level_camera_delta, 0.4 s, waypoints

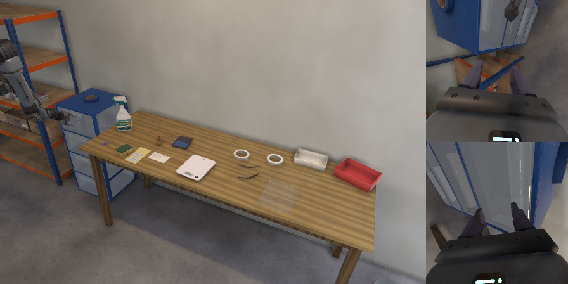R -1020 1125 2011, 33 65 69, 28 -76 58, 59. L -1249 955 1981, 25 82 51, -36 57 -74, 60. Base. Camera 1949, 2 54 84, 100 -3 0

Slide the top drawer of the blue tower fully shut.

R501499502500500500501 L500499502500500500500 B500500500
